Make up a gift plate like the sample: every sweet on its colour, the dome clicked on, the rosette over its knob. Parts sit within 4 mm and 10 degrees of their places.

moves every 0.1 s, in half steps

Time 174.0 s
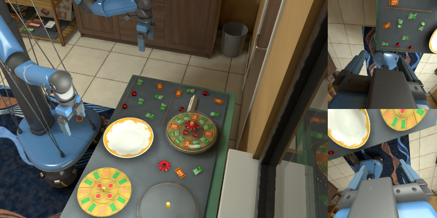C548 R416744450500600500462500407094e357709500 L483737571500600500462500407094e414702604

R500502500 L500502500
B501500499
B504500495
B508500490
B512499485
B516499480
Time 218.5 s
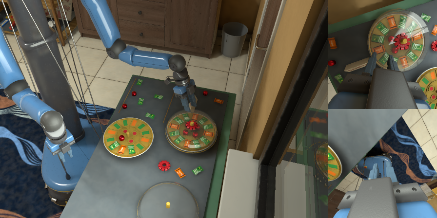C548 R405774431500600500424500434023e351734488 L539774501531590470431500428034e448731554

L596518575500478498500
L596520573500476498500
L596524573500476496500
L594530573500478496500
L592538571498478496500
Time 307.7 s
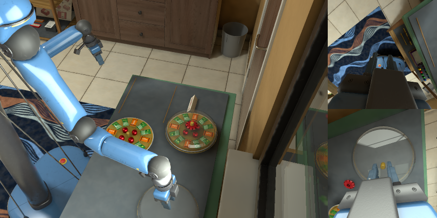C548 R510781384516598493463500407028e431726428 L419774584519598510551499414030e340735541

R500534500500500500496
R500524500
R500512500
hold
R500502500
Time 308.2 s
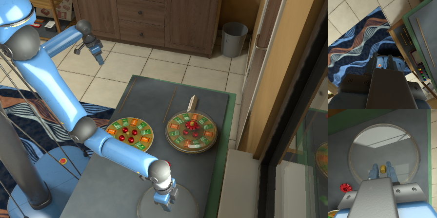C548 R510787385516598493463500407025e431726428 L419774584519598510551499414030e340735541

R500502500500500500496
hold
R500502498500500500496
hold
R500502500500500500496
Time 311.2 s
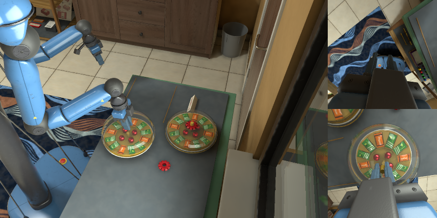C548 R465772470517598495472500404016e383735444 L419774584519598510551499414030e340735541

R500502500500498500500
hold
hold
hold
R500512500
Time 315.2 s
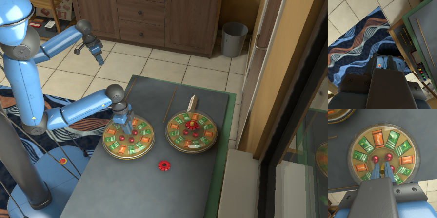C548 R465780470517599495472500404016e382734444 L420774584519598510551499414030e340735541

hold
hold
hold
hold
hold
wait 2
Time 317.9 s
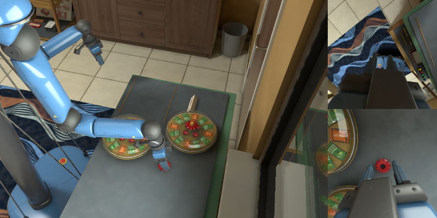C548 R507791436526597501503500400057e413734447 L419774584519598510551499414030e340735541

R492510506500488500500
R494520504500490500500
R498528500
R500528500
R500524500500500500497
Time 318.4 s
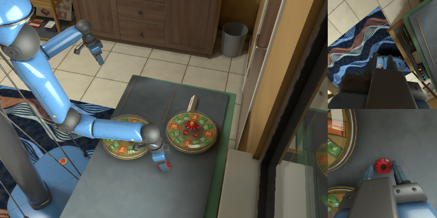C548 R506796437526597502509500400057e412734447 L419774584519598510551499414030e340735541

R500516500
R500508500
hold
R500504500500500500497
hold
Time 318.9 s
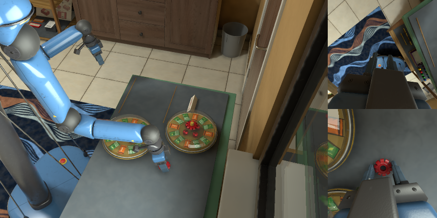C548 R506798437526597502509500400051e412734447 L419774584519598510551499414030e340735541

R500502500500500500497
hold
R498502500500500500497
hold
R500502500
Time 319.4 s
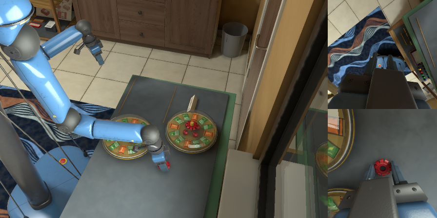C548 R506798437526597502509500400048e412734447 L419774584519598510551499414030e340735541

R502498500500500500496
R500472500500500500508
R494442504500502500500
R475420521500512502500
R451414539500524502500
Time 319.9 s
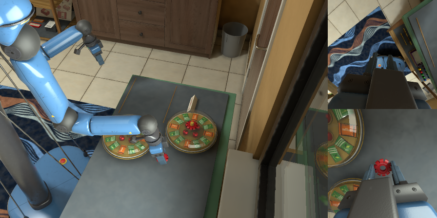C548 R502784440525597501503500400048e409734447 L420774584519598510551499414030e340735541

R432426552500532502500
R422442562500536502500
R418460566500540502500
R416474569500542502500
R414482571502544500500
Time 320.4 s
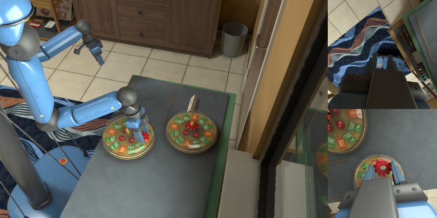C548 R481770457524597491467499406048e393736449 L419774584519598510551499414030e340735541

R414490569500542500500
R426504558500536500500
R441514546500528500500
R469514525500516500500
R490508508
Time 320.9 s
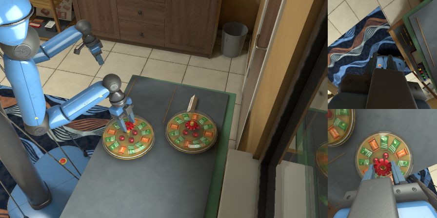C548 R466770469521597485444500417048e384735443 L419774584519598510551499414030e340735541

hold
hold
hold
hold
hold
R498508502
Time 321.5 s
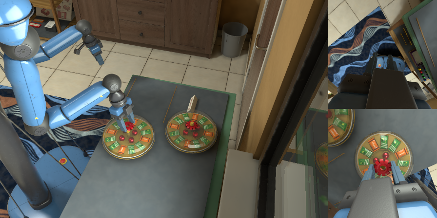C548 R466771469521597485444500417048e384735443 L419774584519598510551499414030e340735541

R496516502
R496518502
R498518500
R498520500
R500522500
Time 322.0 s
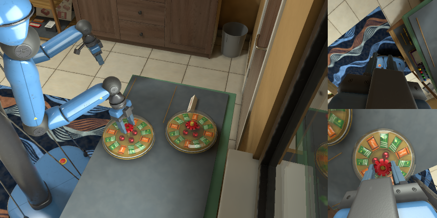C548 R465774470521597485444499417048e383734443 L419774584519598510551499414030e340735541

R500522500
R500520500
R500514500
R500510500500502500510
R500506500500502500507
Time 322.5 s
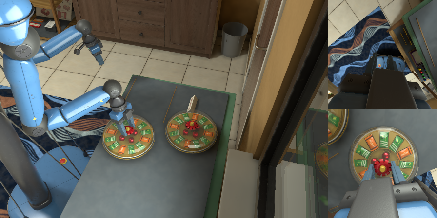C548 R465779470521597485444499417048e382734442 L419774584519598510551499414030e340735541

R500502500
hold
hold
hold
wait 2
R500478500
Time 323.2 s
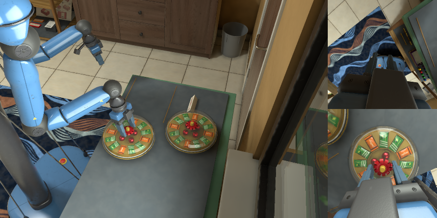C548 R465779470521597485444499417055e382734442 L419774584519598510551499414030e340735541

R492454500
R452456505
R410468513
R390470513
R386470513
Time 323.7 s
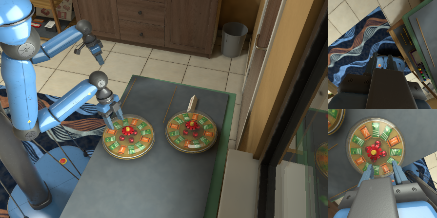C548 R449768472521597485444500417055e375732434 L419774584519598510551499414030e340735541

R388472513
R392478513
R408494511
R430510508
R460512505
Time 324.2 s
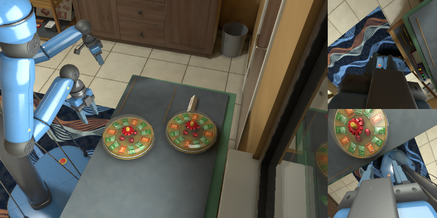C548 R425763475522596485444500417055e379726413 L419774584519598510551499414030e340735541

hold
hold
hold
hold
hold
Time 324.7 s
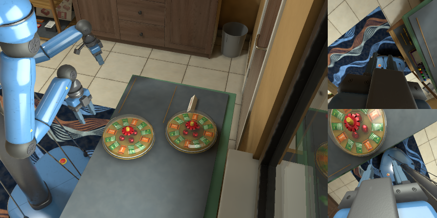C548 R422764475521597485444499417055e380726412 L419774584519598510551499414030e340735541

hold
hold
hold
hold
hold
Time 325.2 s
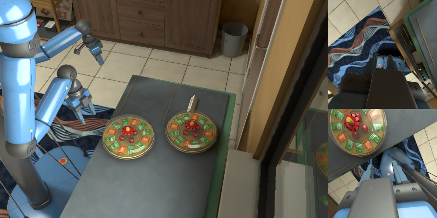C548 R422764475521597485444499417055e380726412 L419774584519598510551499414030e340735541

done
